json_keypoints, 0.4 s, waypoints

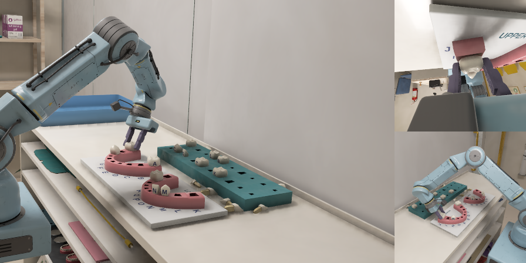R 497 201 60, -47 -21 -86, 35 -94 4, 37. Base. Camera -87 -1200 471, 50 84 -23, 87 -50 6
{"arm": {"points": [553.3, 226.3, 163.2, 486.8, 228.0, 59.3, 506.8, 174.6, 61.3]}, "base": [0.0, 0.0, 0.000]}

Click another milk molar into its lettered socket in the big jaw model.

{"arm": {"points": [553.0, 226.5, 166.3, 483.3, 236.4, 62.1, 510.2, 166.2, 64.5]}}
